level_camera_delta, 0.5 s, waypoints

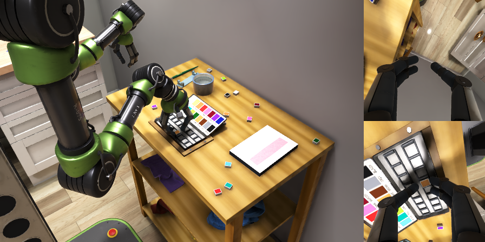R -62 746 840, 0 100 0, -95 0 -31, 22, tips 0 -20 145, 12 18 146, -12 19 146. L -277 705 1238, -1 100 0, -85 -1 53, 25, tips 0 22 145, 12 -20 146, -12 -20 146. Base. Camera 771, -4 65 76, 100 6 0

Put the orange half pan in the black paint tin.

R515470510500508500503t500499500i500502500m500501501 L500499500t500500500i500500500m500500500 B500500500
